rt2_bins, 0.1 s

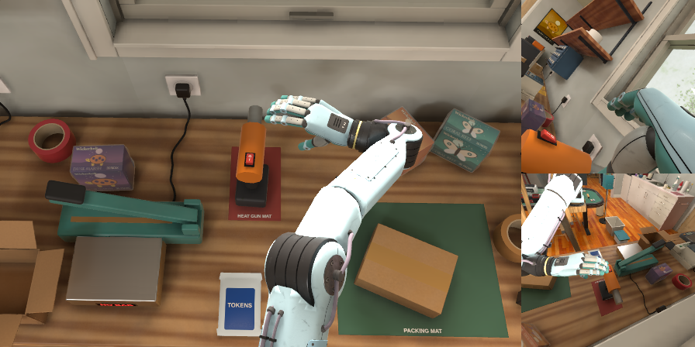R 89 -806 288, 68 -30 -67, 62 -25 75, 96, tips 15 -10 124, 21 103 124, 4 104 125, -13 104 122, -28 103 103. Camera 179 -262 1230, -2 -43 -90, -100 6 0

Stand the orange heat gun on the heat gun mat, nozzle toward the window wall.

1 128 128 128 128 128 128 0 128 128 128 128 128 128 128 128 128 128 128 128 128 128 128
